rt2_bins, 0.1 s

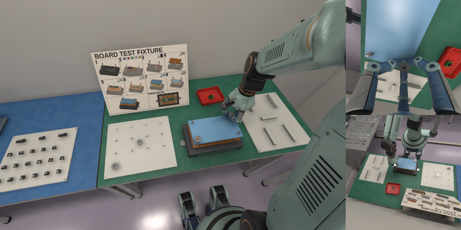R 354 -113 116, -1 0 -100, 98 -19 -1, 20, tips 0 -17 146, 17 9 146, -15 10 145. Base. Head -10 56. Camera 50 198 643, 55 -10 -83, -17 -98 0

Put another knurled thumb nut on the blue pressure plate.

0 128 128 128 127 128 83 245 128 128 128 128 128 128 128 128 128 128 128 128 128 128
